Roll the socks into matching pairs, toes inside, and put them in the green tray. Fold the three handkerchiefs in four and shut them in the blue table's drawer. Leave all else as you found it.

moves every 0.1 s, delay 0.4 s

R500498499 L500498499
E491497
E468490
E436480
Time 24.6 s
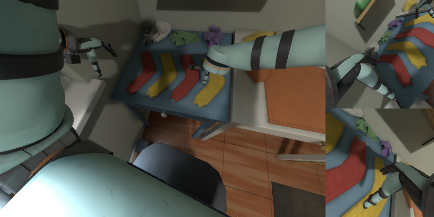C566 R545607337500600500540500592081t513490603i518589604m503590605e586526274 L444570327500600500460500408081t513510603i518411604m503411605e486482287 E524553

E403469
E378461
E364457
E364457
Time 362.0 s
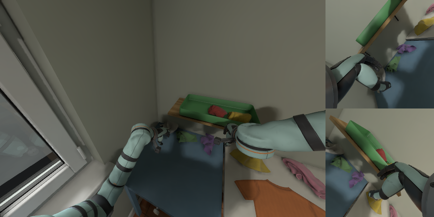C532 R569591332509597524534474590044t513511604i518568605m504567605e601507262 L503615354516597521441526423043t513488604i518433605m504433605e445624283 E517529

R500521499500500500500e509529505 L500521500e491520507
R499519498e509528504 L499519498500500500500e493520508
R499518498e509528505 L499517498e492519509
R499515498e509527503 L499515499e491518511
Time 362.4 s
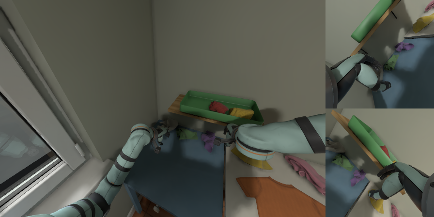C533 R569592330509597524534475591044t513511604i518568605m504567605e604511261 L502617351516597520441525423043t513488604i518433605m504433605e440623283 E517529

R500509499e510524500 L499509499501500500500e492516514
R500501499e508515499 L500501498e493506511
Re503505500 Le496499505
R499497497501500500500
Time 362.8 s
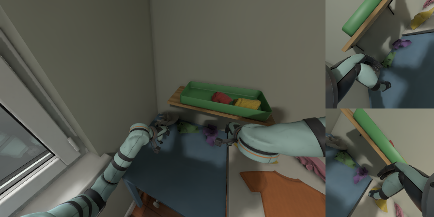C536 R567591325509597524534475591044t513511604i518568605m504567605e607514258 L500616346516597520441525423043t513488604i518433605m504433605e433622281 E517529

R499500497
hold
hold
L500499500e513506494
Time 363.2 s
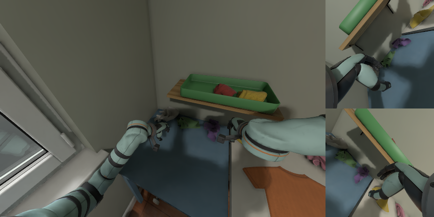C537 R566587322509597524534475591044t513511604i518568605m504567605e608513254 L499612343516597521441526423043t513488604i518433605m504433605e430619281 E517529

Le524511488
Le528511486
Le521508490
L500499499
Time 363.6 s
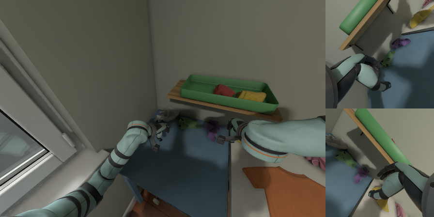C537 R566588322509597524534474590044t513511604i518568605m504567605e609513255 L499612343516597521441526423043t513488604i518433605m504433605e433620280 E517529

hold
hold
hold
hold
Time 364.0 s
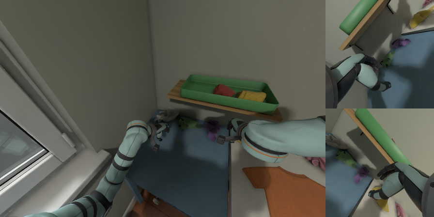C537 R566588322509597524534474590044t513511604i518568605m504567605e609513255 L499612343516597520441526423043t513488604i518433605m504433605e441623276 E517529

hold
R497501497499501503500
R493506495497503508500e501503502
R489511492494504513500e501504502
R484514489492506518500e503506502
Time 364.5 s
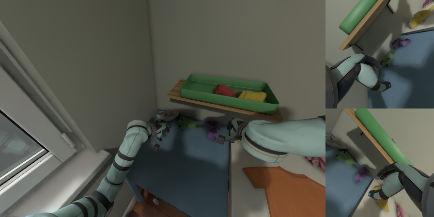C537 R566587322509597524534474590044t513511604i518568605m504567605e609513255 L499612343516597521441526423043t513488604i518433605m504433605e441623276 E517529

R479515486490510524500e504508502
R474515483488513530500e504509502
R469514481485516535500e505512502
R463510479482521539500e506512502
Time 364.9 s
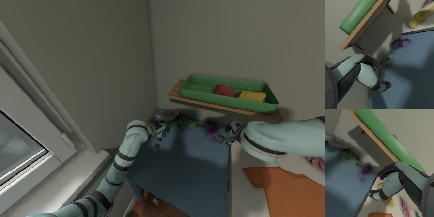C537 R562592319495598518541486590044t513511604i518568605m504567605e609515256 L499612343515597521441526423043t513488604i518433605m504433605e441623276 E517529

R459505479478526543500e506513502
R457497482475530547500e507515501
R457488487472535550500e508515500
R460480494467539552500e509518500
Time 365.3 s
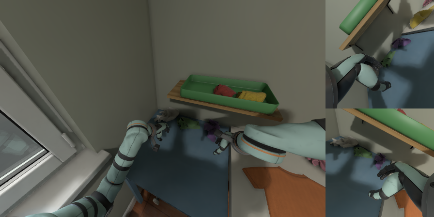C537 R548598312452588505558527577044t513511604i518568605m504567605e611519257 L499613344516597521441526423043t513488604i518433605m504433605e441623276 E517529

R466473502463542553500e508519500
R476469512460545554500e509519500
R487469521457547554500
R500471528455548555500
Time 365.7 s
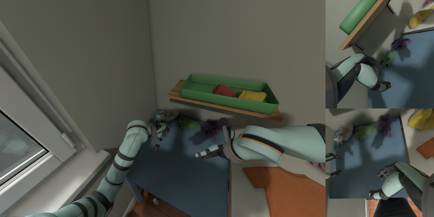C537 R528594306409538515541587526044t513511604i518568605m504567605e614525257 L499612343516597521441526423043t513488604i518433605m504433605e441623276 E517529

R513478533455548555500
R525487535455548555500e509523497
R535497533456547555500e507522497
R542507529459547553500e509521495
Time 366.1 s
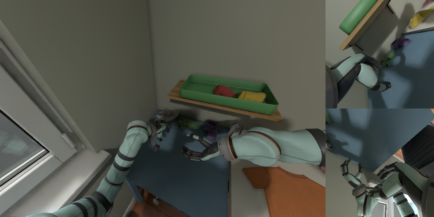C537 R520581315429494570458584464044t513511604i518568605m504567605e617532257 L499613344516597521441526423043t513488604i518433605m504433605e441624276 E517529

R546516522462547550500e506520496
R548524513466546547500e505518496
R547528505470545542500e506516495
R545532497473544537500e504516496
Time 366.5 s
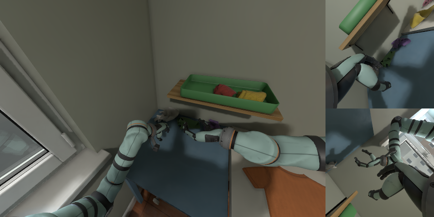C537 R535577331491522597400498491044t513511604i518568605m504567605e620540255 L499612343515597521441526423043t513488604i518433605m504433605e441623276 E517529

R540533491477542532500e503514497
R535531486480538527500e502511497
R530528482482534522500
R524523481485531517500
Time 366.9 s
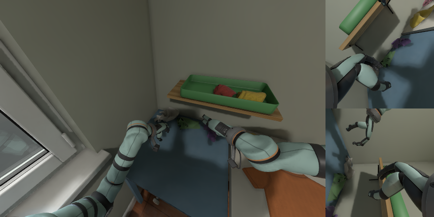C537 R556591335517572567441453565044t513511604i518568605m504567605e623547253 L499612343515597521441526423043t513488604i518433605m504433605e441623276 E517529

R519519482488526512500
R515515484490521509500
R511511487492516506500
R506507490495510504500
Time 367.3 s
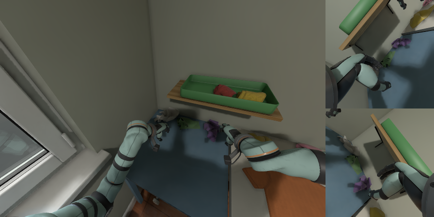C537 R571605328512593534504466594044t513511604i518568605m504567605e624551251 L499613344516597521441526423043t513488604i518433605m504433605e441623276 E517529

R502502494497505502500
R501499497
hold
hold
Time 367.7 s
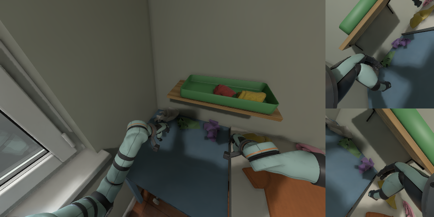C537 R577612322507598518535481592044t513511604i518568605m504567605e625553250 L499613344515597521441526423043t513488604i518433605m504433605e441623276 E517529

hold
E488508
E463523
E437540
E425547
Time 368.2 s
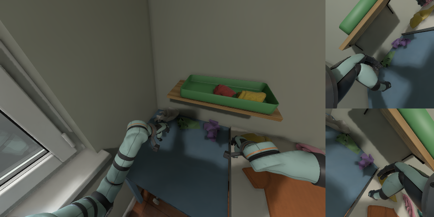C537 R578613321506599516537483591044t513511604i518568605m504567605e625553250 L499613344515597521441526423043t513488604i518433605m504433605e441623276 E517529

E436540
hold
hold
hold
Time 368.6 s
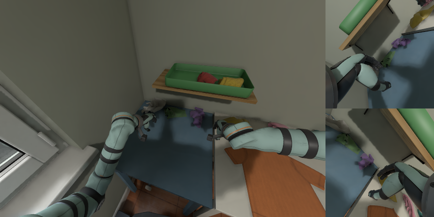C545 R557610336503599517517483597044t513511604i518568605m504567605e617550276 L475610342511597523459526413043t513488604i518433605m504433605e432620263 E505536

hold
hold
hold
hold
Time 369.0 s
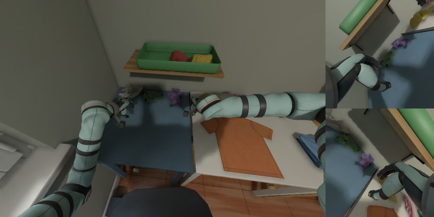C550 R542608343501599517504483598044t513511604i518568605m504567605e610548292 L460608338508597525471526408043t513488604i518433605m504433605e428619255 E497541

R498502502
R495505505501499500500i500499500
R492509509502498500500
R491513513502498500500t500501500
R489516516502497500500
R488517518502497500500
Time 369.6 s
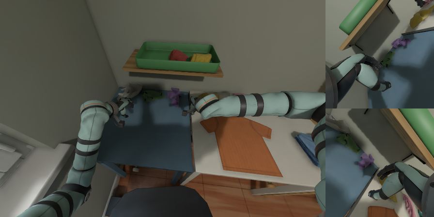C550 R541609344501598517504483598044t513511604i518568605m504567605e609549293 L460608338508597525471526408043t513488604i518433605m504433605e428619255 E497541

R488518519502497500500
R489518519502497500500
R491516519501497500500m500499500
R492515519501497500500m500500501
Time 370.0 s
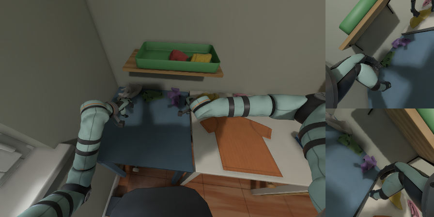C550 R536617351500598520500480598043t513512604i518567605m504567605e604555296 L460608338508597525471526408043t513488604i518433605m504433605e428619255 E497541

R493515521t500505500i500497500m500499500
R493516522500498500500t500501500i500498500m500499500
R494515522500497501500t500505500i500497500m500498500
R495513521t500499500i500501500m500499500e483507506
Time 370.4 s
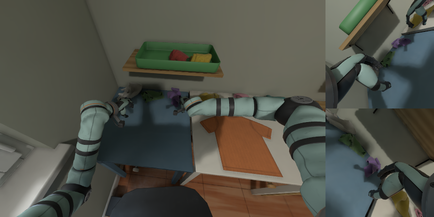C550 R532625360500598521495479598043t513512604i518567605m504567605e598561299 L460608338508597525471526408043t513488604i518433605m504433605e428619255 E497541

R496509515501498500500i500501500
R497505510i500501500
R499502505
hold
